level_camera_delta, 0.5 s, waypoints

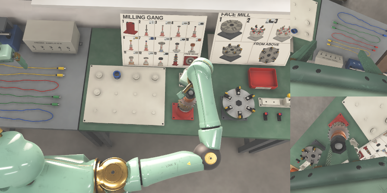R 179 1019 386, 1 100 1, -86 0 52, 35. L -531 887 444, 0 100 0, -100 0 -5, 110. Base. Camera 1301, -1 94 34, 100 1 0

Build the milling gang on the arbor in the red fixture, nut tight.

R500502499500623502466 L501500500
